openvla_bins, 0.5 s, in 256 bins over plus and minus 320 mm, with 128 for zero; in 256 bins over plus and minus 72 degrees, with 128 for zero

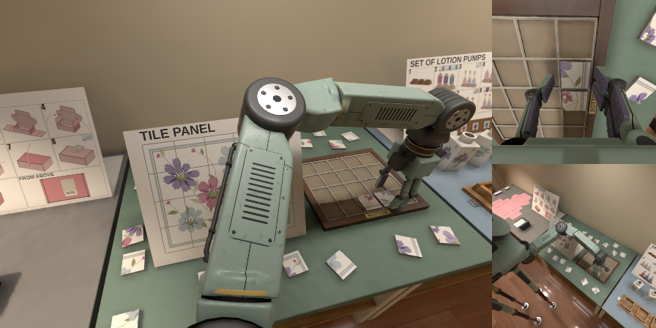R 387 75 613, 0 74 67, 24 66 -72, 61. Base. Camera 514, 0 -74 -68

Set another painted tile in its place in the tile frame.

92 99 131 128 115 115 131 128 128 128
